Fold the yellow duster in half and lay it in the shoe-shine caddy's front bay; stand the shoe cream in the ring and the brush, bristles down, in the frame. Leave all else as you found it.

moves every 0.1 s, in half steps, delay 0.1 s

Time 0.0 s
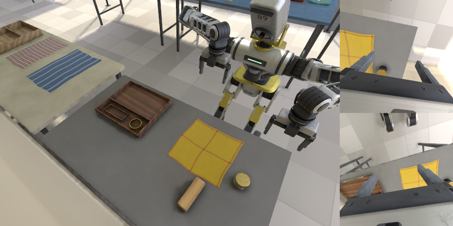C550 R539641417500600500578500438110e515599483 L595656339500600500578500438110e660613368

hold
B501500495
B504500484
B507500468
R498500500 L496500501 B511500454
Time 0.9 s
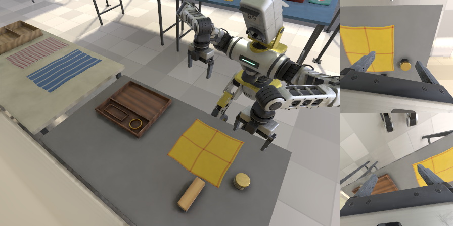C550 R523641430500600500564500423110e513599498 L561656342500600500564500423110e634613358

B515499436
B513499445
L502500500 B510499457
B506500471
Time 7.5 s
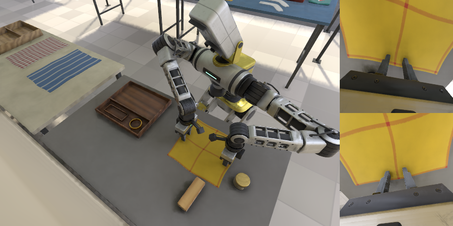C550 R507694370500600500440500420034e485607431 L551694337500600500560500580034e622642329

Re493510497
hold
hold
R500512500500500500490 L500512500500500500490
R500510500500500500490 L500510500502500500490
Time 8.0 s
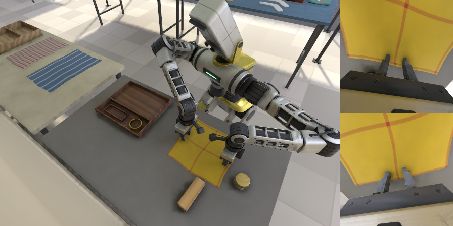C550 R507694370500600500440500420034e484608430 L551694337500600500560500580034e622642329

R500510500500500500490 L500510500502500502490
R498508500500500500490 L500508498500500502490
R498508500500500500490 L500508500500500500490
R498506498500498500491 L500506498500500500491
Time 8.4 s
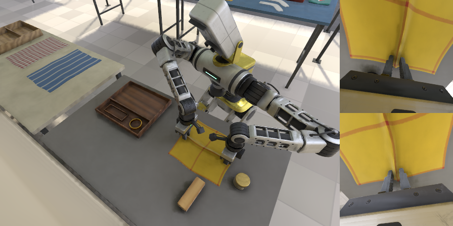C550 R508694370500600500440500420017e484608431 L551694338500600500560500580018e623643329

R498506498500498500494 L500506498502500500494
R500504498500500500500
hold
hold
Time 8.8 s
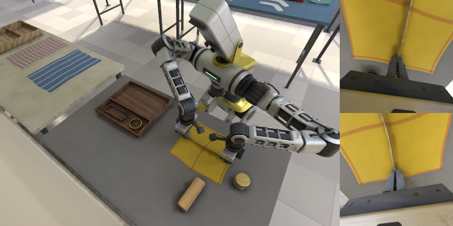C550 R508694370500600500440500420004e484608431 L551694337500600500560500580004e623643329

R498490500 L500490500500500500495
R496474501 L498474502
R496446503500500500495 L497446505
R495424507 L495424505
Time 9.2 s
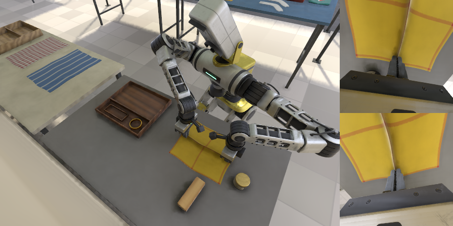C550 R507690370500600500440500420003e484607432 L551690338500600500560500580002e622642329

R495412507 L495414505
R493410507 L493410507
R490412512 L490412512e477452498
R483414519 L485414521e472442501
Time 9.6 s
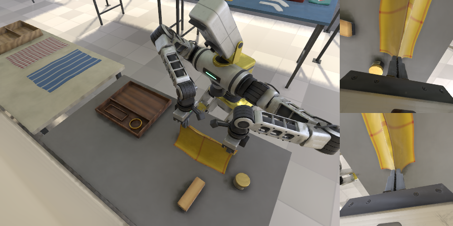C550 R506671372500600500440500420003e483601438 L549671339500600500560500580002e619636328

R471420533 L473420533
R461428547e485470559 L461430547
R449444561e477474569 L449444561
R443460570e468482574 L443458570
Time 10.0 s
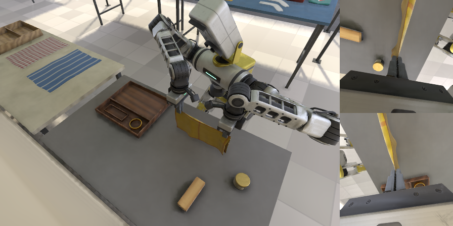C550 R499654380500600500440500420003e481594448 L542654348500600500560500580002e610622328

R437478575e462492579 L437478575
R434492578e461500581 L434492578
R432498580e463506583 L432500580
R430500580e465512585 L432502582
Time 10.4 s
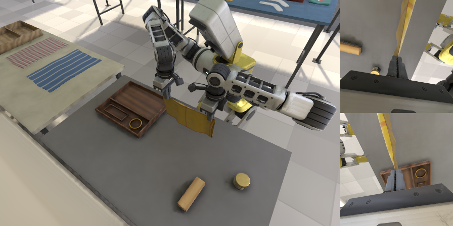C550 R485650397500600500440500420003e473592466 L529650364501600500560500580002e594607332

R432500580500498500500e469518584 L432502582500498502500
R432500580e475520583 L432500580
R432500582 L432502580
R432500582502500502500 L430502582
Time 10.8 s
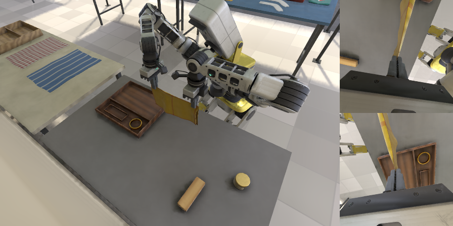C550 R470650414501600499441500419003e467595484 L514650382500600500559500581002e576597340

R430500580 L430502582
R430500580e494532572 L432502580e422484566
R432500580500498500500e497532569 L432502580e427488571
R432500582e499536565 L430500580500498500500
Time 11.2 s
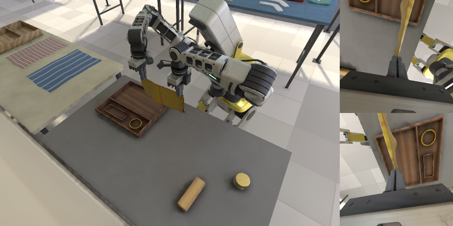C550 R455650432500600500441500419003e463603501 L499650400500600500559500581002e557593353

R430502582 L430500580
R432500580502500502500 L432502580
R435500575 L434502578
R441500571 L438500569500498502500
